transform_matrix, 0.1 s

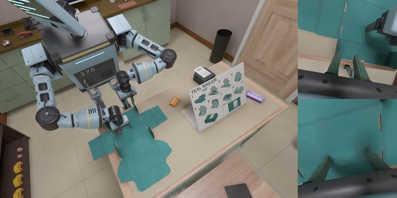R 446 -24 23, 0 0 -100, -4 -100 0, 85. L 349 95 111, 25 -9 -96, -2 -100 9, 31. Base. Camera 948 -18 917, -56 24 -79, 50 86 -10
right matrix: 0.999 -0.035 0.003 0.446 -0.035 -0.999 0.001 -0.024 0.003 -0.001 -1.000 0.023; gripper: 0.085
left matrix: 0.969 -0.024 0.246 0.349 -0.002 -0.996 -0.092 0.095 0.247 0.089 -0.965 0.111; gripper: 0.031
base: 0.000 0.000 0.000

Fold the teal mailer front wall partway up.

right matrix: 0.999 -0.036 0.000 0.446 -0.036 -0.999 0.011 -0.025 0.000 -0.011 -1.000 0.010
left matrix: 0.924 -0.016 0.381 0.346 0.001 -0.999 -0.045 0.111 0.381 0.042 -0.923 0.110; gripper: 0.040
